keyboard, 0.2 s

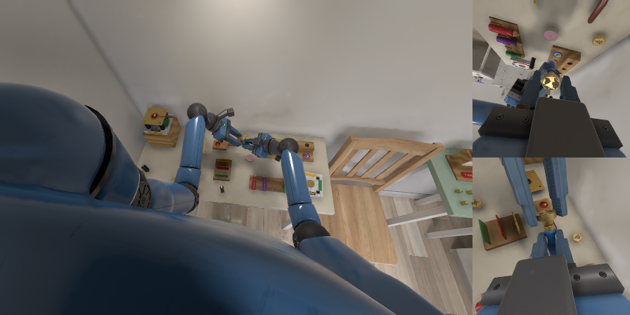R 47 742 463, -66 60 45, 36 -27 89, 18. L 9 713 470, 70 71 -6, 5 4 100, 37. Base. Camera 1644, 0 88 47, 100 0 0

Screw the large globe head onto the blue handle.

R> x18 L> s1 k18 q18 j2
